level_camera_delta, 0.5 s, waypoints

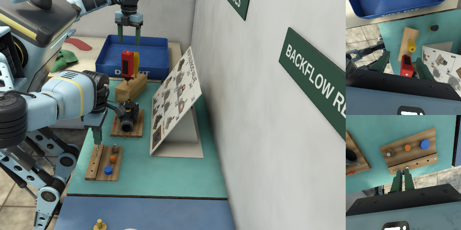R -201 626 794, 0 100 0, -4 0 -100, 8. L -158 453 1285, 0 100 0, 94 0 -34, 69. Base. Camera 703, 4 54 84, 100 -8 0

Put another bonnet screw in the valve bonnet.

R531449678500536500498 L500500500500500500499 B500500500
